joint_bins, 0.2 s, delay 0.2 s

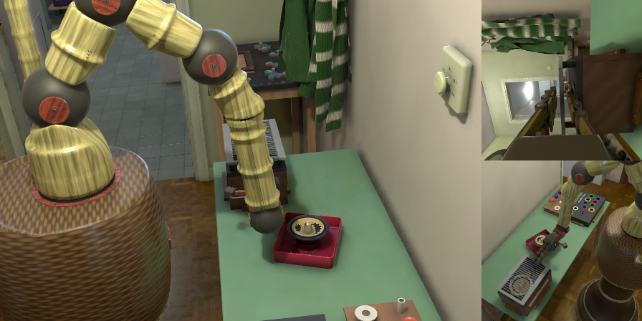R joints 1 35 84 54 97 88 -83, 473 268 152, 15 99 -2, 0 -2 -100, 23. Torso joints 373. Base. Camera 187 -1089 956, 15 85 -50, 97 -22 -7

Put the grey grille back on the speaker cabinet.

134 127 128 129 122 129 127 45 128 128 128 128
